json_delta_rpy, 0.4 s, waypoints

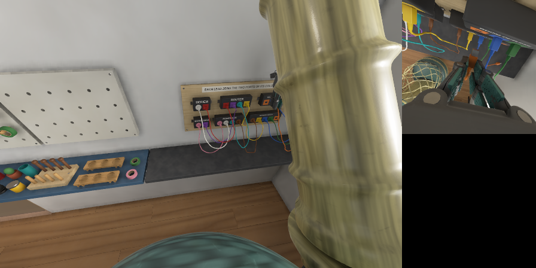R 713 -482 1067, 0 0 -100, 3 -100 0, 14. Base. Camera 134 -11 1402, 76 -10 -65, -13 -99 0

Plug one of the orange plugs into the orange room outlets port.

{"arm": {"position": {"x": 12.5, "y": 1.1, "z": 1.6}, "rotation": {"roll": 0.0, "pitch": -0.1, "yaw": -1.0}, "grip": 0.00}, "base": {"forward": -0.1, "left": 0.0, "turn_left": 0.0}}
